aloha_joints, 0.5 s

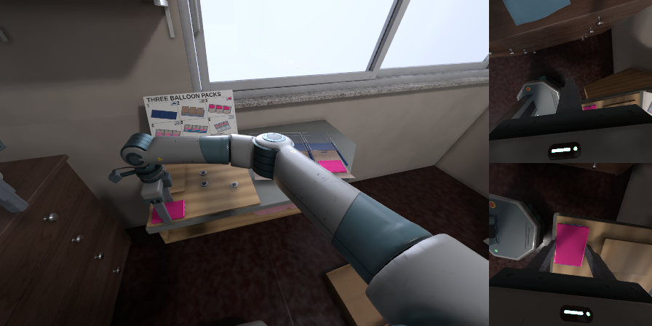R joints 81 -9 -86 77 -100 93 -9, 547 193 24, 0 0 -100, 100 8 0, 75. L joints 96 76 -74 115 -80 108 -50, 468 469 212, 0 0 -100, 100 0 0, 0. Torso joints 583. Base. Head -9 40. Camera 139 -10 557, 75 -12 -65, -16 -99 0
[1.672, 1.329, -1.298, 2.004, -1.391, 1.891, -0.865, 0.00, 1.409, -0.153, -1.503, 1.347, -1.752, 1.622, -0.162, 0.59, 0.583, 0.000, 0.000, 0.000, -0.161, 0.706]

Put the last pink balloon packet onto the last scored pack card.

[1.672, 1.328, -1.298, 2.005, -1.391, 1.892, -0.863, 0.00, 1.465, -0.100, -1.459, 1.393, -1.700, 1.670, -0.163, 0.54, 0.583, 0.000, 0.000, 0.000, -0.161, 0.706]
